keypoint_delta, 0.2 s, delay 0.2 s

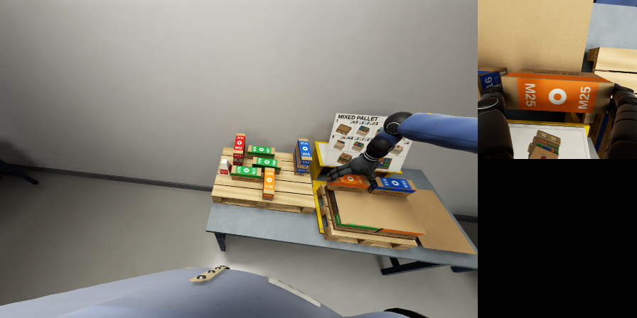R 572 742 481, 0 100 0, -99 0 12, 152, tips 0 -100 171, 15 101 172, -15 101 172. Base. Camera 999, 0 76 64, 100 1 0

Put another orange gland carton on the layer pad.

R489491501535471496539525495t500496497i500503497m500504497 B500500500
